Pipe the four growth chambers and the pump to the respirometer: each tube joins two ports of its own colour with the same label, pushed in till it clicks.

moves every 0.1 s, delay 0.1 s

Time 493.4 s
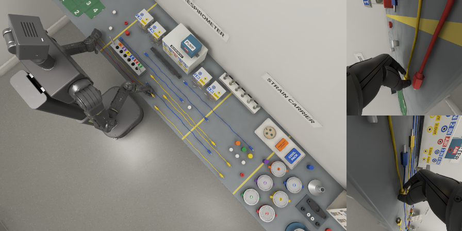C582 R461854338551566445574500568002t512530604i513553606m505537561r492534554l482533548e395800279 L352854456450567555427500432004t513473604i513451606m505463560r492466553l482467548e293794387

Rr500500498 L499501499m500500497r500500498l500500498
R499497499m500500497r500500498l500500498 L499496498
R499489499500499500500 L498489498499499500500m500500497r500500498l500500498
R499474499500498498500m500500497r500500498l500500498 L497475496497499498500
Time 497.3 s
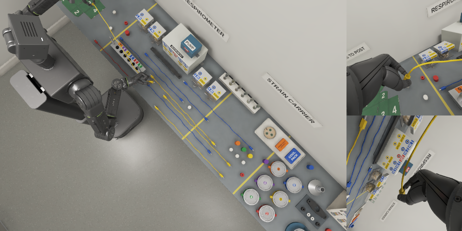C582 R465799346592522468532506595002t513529605i513552605m506537556r492535550l482534545e399795266 L375781467529594485432510428004t512473604i513450606m505463555r492465549l482465544e281766424

R524490548492488504500t499509497i501491498m500501500l500500499e542514541 L556461524494495487500t502488496i502512496m500499498
R525491551492488505500t500510497i502490497m500501499r500501499e544511545 L559465523495494488500i502513496
R525494555492488506500t500510496i502488496m500501498r500501498 L562469522496493489500t502487496
R525496557491487508500t501512496i502487496l500501499 L565473521496492490500l500499499
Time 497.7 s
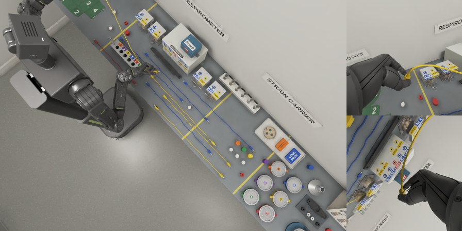C582 R472796362594523477520516597002t512530604i513552606m506537555r492535549l482534544e410800278 L392769475543588480437513423004t513473604i513451606m505462553r492464547l482465543e292761437

R524501560491486509500m500500498l500501499 L568477518496492491500
R523505561491484510500t501513496r500501499l500501499 L570483515496492492500
R519513560491483511500 L571490510496491492500
R515521557491481512500 L570498505496491493500
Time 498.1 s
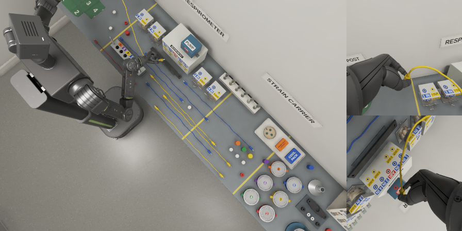C582 R479797381595530488504527596002t512530604i513552606m506538553r492536548l482535543e423800294 L413762481552583479445514417004t513473604i513451606m505462553r492464547l482465543e313765444

R508531549491480513500 L565508499495491494500
R502539541491479513500 L559517494495491494500
R496547532492478513500 L551528489494492495500
R491553525492478513500 L545537484493492495500
